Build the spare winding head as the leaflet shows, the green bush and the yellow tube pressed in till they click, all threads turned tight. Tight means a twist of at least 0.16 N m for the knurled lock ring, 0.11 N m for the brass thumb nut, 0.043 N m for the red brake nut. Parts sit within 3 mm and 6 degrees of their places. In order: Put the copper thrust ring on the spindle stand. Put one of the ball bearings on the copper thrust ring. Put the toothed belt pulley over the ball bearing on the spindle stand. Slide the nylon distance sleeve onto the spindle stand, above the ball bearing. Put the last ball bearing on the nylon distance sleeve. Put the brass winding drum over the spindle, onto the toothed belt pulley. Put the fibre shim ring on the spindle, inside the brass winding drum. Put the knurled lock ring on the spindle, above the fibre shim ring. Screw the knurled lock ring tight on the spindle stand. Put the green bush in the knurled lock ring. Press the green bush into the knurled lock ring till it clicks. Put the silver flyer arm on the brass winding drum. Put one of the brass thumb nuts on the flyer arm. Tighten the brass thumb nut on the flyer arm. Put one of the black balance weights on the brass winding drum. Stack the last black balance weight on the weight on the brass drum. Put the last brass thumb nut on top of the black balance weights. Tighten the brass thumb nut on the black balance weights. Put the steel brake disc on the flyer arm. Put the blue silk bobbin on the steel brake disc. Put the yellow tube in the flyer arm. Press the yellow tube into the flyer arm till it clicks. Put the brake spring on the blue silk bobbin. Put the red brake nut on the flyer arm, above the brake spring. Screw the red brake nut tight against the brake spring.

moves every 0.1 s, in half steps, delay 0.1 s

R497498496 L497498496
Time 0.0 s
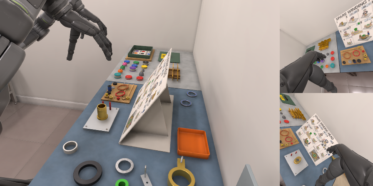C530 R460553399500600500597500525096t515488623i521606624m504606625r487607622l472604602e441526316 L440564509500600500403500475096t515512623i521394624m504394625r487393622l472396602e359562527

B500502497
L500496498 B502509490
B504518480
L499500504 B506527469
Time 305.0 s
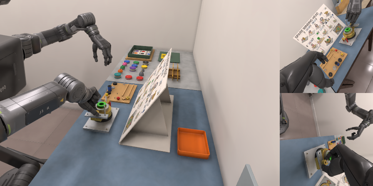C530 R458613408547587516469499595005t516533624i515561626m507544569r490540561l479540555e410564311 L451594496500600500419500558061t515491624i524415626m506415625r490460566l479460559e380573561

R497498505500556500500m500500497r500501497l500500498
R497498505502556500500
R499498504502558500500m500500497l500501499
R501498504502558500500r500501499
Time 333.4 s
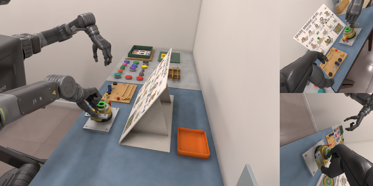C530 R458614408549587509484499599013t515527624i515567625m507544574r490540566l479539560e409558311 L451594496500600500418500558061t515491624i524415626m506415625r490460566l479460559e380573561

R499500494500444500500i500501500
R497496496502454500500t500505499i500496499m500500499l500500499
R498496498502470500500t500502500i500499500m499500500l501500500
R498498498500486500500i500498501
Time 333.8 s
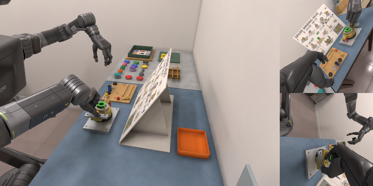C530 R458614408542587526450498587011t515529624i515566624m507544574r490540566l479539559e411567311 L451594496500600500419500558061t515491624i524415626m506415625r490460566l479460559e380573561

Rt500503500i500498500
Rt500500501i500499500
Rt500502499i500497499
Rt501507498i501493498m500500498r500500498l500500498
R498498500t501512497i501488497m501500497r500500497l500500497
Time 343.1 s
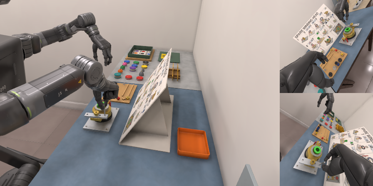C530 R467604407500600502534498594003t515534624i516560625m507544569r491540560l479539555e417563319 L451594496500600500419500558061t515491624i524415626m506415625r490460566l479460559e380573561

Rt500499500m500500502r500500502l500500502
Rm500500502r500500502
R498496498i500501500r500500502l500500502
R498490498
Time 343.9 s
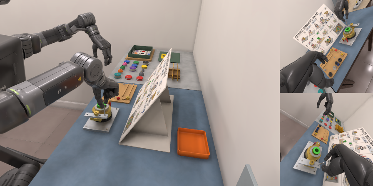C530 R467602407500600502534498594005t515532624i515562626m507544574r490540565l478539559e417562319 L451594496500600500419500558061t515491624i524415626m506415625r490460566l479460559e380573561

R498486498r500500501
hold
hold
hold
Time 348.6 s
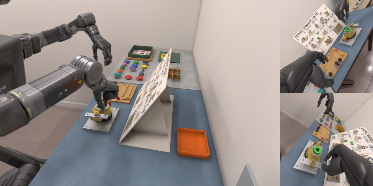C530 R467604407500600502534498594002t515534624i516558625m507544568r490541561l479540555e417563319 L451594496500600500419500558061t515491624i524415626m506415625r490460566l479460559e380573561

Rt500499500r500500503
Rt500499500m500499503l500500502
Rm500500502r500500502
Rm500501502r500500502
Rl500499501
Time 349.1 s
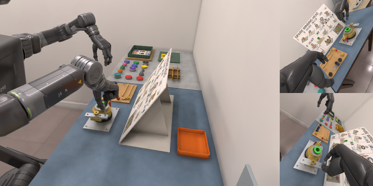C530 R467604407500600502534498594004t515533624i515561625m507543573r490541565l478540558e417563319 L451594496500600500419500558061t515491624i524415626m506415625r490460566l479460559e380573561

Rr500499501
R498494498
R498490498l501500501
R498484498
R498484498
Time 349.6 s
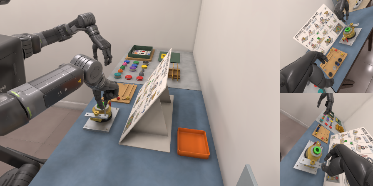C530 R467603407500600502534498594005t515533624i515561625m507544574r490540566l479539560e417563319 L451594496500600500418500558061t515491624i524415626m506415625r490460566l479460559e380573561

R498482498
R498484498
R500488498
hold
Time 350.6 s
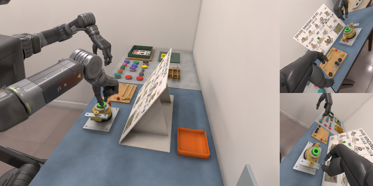C530 R467600407500600502534498594005t515533624i515561625m507544574r490540566l479539560e418562319 L451594496500600500419500558061t515491624i524415626m506415625r490460566l479460559e380573561

Rt500498501i500503501m500500501
Rt500489503i500514503m499501512
Rt500474503i503528503m498512533
Rt500464499i506533499m498538545
Rt500467496i507529496m500557536
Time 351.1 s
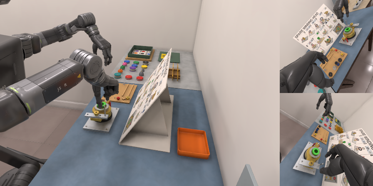C530 R467600407500600502534498594037t515514627i517584629m505549600r490540566l479539560e418562319 L451594496500600500419500558061t515491624i524415626m506415625r490460566l479460559e380573561

Ri506516496m502545515
Ri503510497m502527502
hold
hold
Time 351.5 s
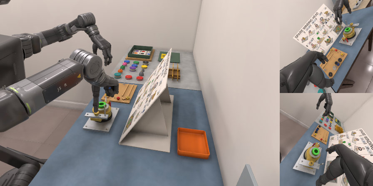C530 R467600407500600502534498594096t515488623i523603625m506604625r490540566l479539560e418562319 L451594496500600500419500558061t515491624i524415626m506415625r490460566l479460559e380573561

hold
R498484498500494500500t500510501i500495500m500494500
R496472499500486498500t500516501i500490500m500488500e503486508
R492464499499476496500t500515501i500491500m500488500
R488468500499466496500t500512500i500494498m500488500
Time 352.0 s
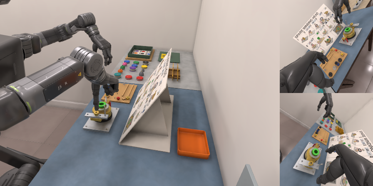C530 R467597407501600502529498596086t515497624i523597627m506600625r490540566l479539560e418561320 L451594496500600500419500558061t515491624i524415626m506415625r490460566l479460559e380573561

R487472498499456496500t500513500i500493499m500488500
R486478499499450496500t500513500i500489500m500488500
R486486499501446494500t500512500i500487500m500488500
R484496499501444494500t500510500i500488500m500488500
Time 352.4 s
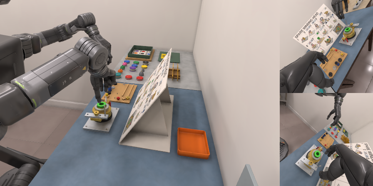C530 R465592407503600502501498600056t515514624i523586625m506584625r490540566l479539560e420561322 L451594496500600500418500558061t515491624i524415626m506415625r490460566l479460559e380573561

R486506501501444496500t500509500i500488500m500488500e519512525
R486512501501446496500t500501500i500495500m500496500e519510527
R486522499503446493500t501503499i500497499m500498499r500500499l500500499e517514523
R486528499503446493500t500501500i500498500m500497500r499500500l500499500
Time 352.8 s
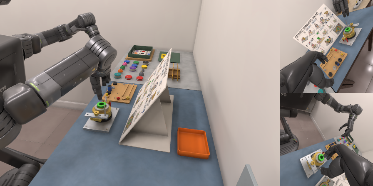C530 R462593408506600505462498593032t515524624i523571625m506571625r490540566l479539560e424564327 L451594496500600500418500558061t515491624i524415626m506415625r490460566l479460559e380573561

R486538499503446495500t500503500i500496500m500495500
R486544499504448497500r500500501
R487548498504454497500t500502500i500499500m500499500
R489546498502464498500t500506499i500498500m500497499r500501498l500501498
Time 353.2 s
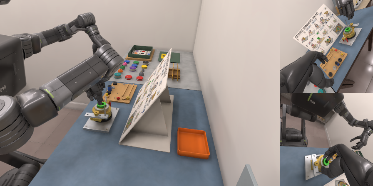C530 R460600408507599510430498571026t515526624i523568625m506567625r490540566l479539560e427569332 L451594496500600500419500558061t515491624i524415626m506415625r490460566l479460559e380573561

R493538497502478498500t500501500i501500500m500499500r500501500l500501500
R496528499502488498500t500504499i500497499m500498499r500500499l500500499
R498514498t500498500i500499500m500501500r500500501l500500501
R498506498500498500500t500498501
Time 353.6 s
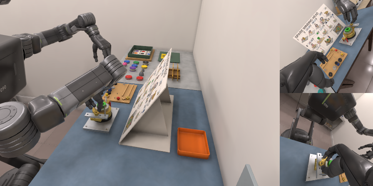C530 R459609408506599513418498557021t515529624i524566625m506565625r490540565l479539559e429574334 L451594496500600500419500558061t515491624i524415626m506415625r490460566l479460559e380573561

Rm500502501
R498498498
hold
hold
hold
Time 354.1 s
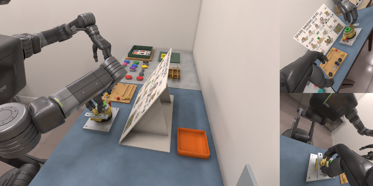C530 R458610408506599513418498557024t515527625i524566625m506567625r490540566l478539560e429574335 L451594496500600500418500558061t515491624i524415626m506415625r490460566l479460559e379573561

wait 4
R500500498t500504499m500499500e500494500
R500504498t501508498i500498499m500497499r500500498l501500498
R500508498t500503500i500499500m500499500r500499500l501500500
R498510498t500504499i500498500m500498499r500500499l500500499
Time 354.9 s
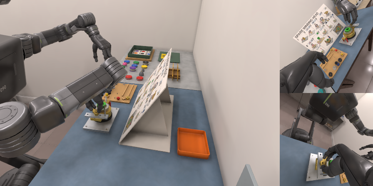C530 R459610408506599513418498557017t516532624i524565625m506565625r490540565l479539559e429574334 L451594496500600500419500558061t515491624i524415626m506415625r490460566l479460559e380573561

R498510498t500505499i500497500m500497499r500500497l500500497
R498510498t500497500i500500501m500500501r500500501l500500501
R498508498t500494501m500501501r500500502
R498508498t500494501i500501500r500500502l500500502
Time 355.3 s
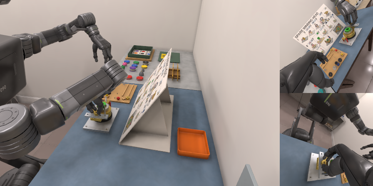C530 R459612408506599513418498557017t515532624i524564626m506564625r490540565l479539558e429575334 L451594496500600500419500558061t515491624i524415626m506415625r490460566l479460559e380573561

R498504498t500497501
Rt500500501
Rt500501500
hold
hold
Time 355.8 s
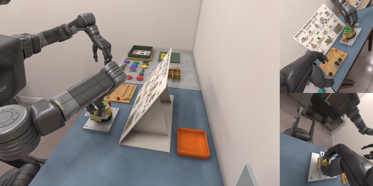C530 R459614408506599513418498557020t515529624i524564625m506564625r490540566l478539560e429576334 L451594496500600500419500558061t515491624i524415626m506415625r490460566l479460559e380573561

Rt500505500i500496500m500495500
R497498496500502500500
Rt500505500i500495500m500495500
R498498498t500499500i500495500m500499500
R498498498500502500500t501510497i499496499m500495498r500500499l500500499
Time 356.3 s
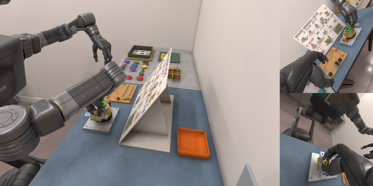C530 R459613408506599512418498557014t515532625i524560626m506560626r490540566l478539560e428576334 L451594496500600500418500558061t515491624i524415626m506415625r490460566l479460559e380573561

Rt502521493i498493497m500491496r500500497l501500497
Rt503522492m499491495
R498498498500504500500t503519493i499493497r500500497l501501497
R498498498500514500500i499492497r500500497
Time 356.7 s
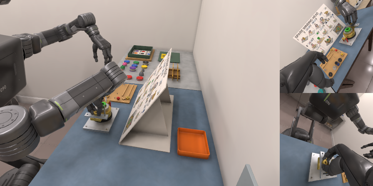C530 R459614408506599512419498558011t515534624i523560625m506559625r490540563l479539557e428576334 L451594496500600500418500558061t515491624i524415626m506415625r490460566l479460559e380573561

R496498499500526500500r500500497l500500498
R496496499500532500500m500492497r500500497l500500498
R496496499502534500500e484494470
R498498498502534500500r500501497l500501498
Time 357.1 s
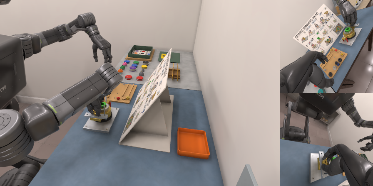C530 R458614408508599510431498572010t515534624i524560625m505559625r490540559l479540554e426576330 L451594496500600500419500558061t515491624i524415626m506415625r490460566l479460559e379573561

R498496498500534500500
R498496500500536498500
R498498500500534498500t502517494r499501499l500501498
R498498498502534500500
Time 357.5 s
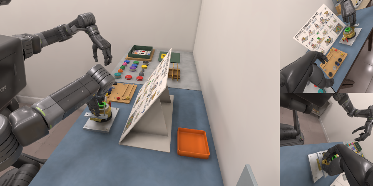C530 R458614408511599508451498587010t515534624i524560625m505559625r490541557l478541552e423575325 L451594496500600500418500558061t515491624i524415626m506415625r490460566l479460559e380573561

R498496500502534500500
R498496500500534500500i498491497r500502499
R498496500500534500500e484484481
R498498500500534500500
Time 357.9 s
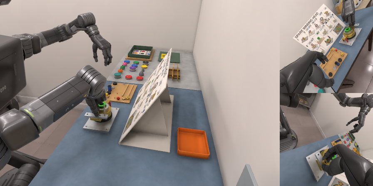C530 R458614408512599505473498596010t514534624i524560625m505559625r490542556l478542551e420574320 L451594496500600500419500558061t515491624i524415626m506415625r490460566l479460559e380573561

R498498500500532500500t503520492i498490496m500490495
R498496498500520500500t504523492i498489496m500489495
Rt505525490i497488496m500488494
R500496498500502498500
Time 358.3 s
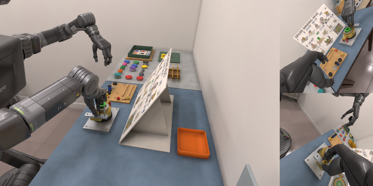C530 R458614408513599503490498600010t513535624i524559625m506559625r490543556l478542551e417572317 L451594496500600500419500558061t515491624i524415626m506415625r490460566l479460559e380573561

hold
Ri498488495
hold
R498498500500508500500
R498498500500520500500
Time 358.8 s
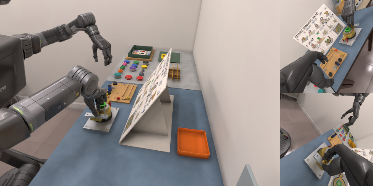C530 R458614408513599503491498600010t513535624i524559625m506559625r490543556l478542551e417572317 L451594496500600500419500558061t515491624i524415626m506415625r490460566l479460559e380573561

R498496500500530500500
R498496498502532500500t507525490
R498496498502532500500
R498496500500532500500
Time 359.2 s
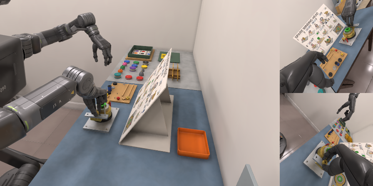C530 R458614408514599501508498600010t513535624i524559625m506560625r490543556l478542551e415570315 L451594496500600500419500558061t515491624i524415626m506415625r490460566l479460559e380573561

R498496500500532500500e498482500
R500496500500532498500
R500496500500532498500
R500496500500532500500
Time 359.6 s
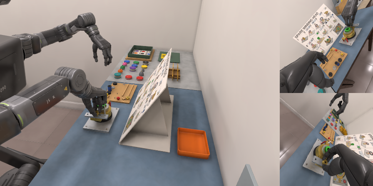C530 R458614408514599498530498595010t512535624i524558625m506560625r490543556l478542551e414567315 L451594496500600500418500558061t515491624i524415626m506415625r490460566l479460559e380573561

R500496498500524500500t509525489m499487493
R498496498500512500500
hold
Rt511525490
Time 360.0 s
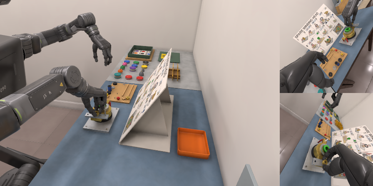C530 R458614408513599496545498589010t511535624i524558625m505560625r490543556l478542551e415566315 L451594496500600500418500558061t515491624i524415626m506415625r490460566l479460559e380573561

hold
hold
hold
R500496498500502500500
